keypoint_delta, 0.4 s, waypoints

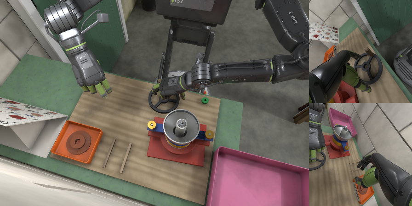R -186 533 339, 1 100 -1, 49 -1 -87, 29, tips 15 25 124, 24 69 125, 6 69 125, -10 41 67, -21 40 59. L 40 715 410, 1 100 0, 96 -1 -27, 96, tips 15 12 123, 24 -104 125, 7 -107 125, -10 -40 66, -21 -39 60. Base. Camera 787, -3 89 46, 100 3 0

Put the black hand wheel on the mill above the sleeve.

R502500499498501505502501497t500500500i500499500m500500500l500500499 L501503499499499500499499500t500500500i500499499m500500499r500500500l501500499 B500500500
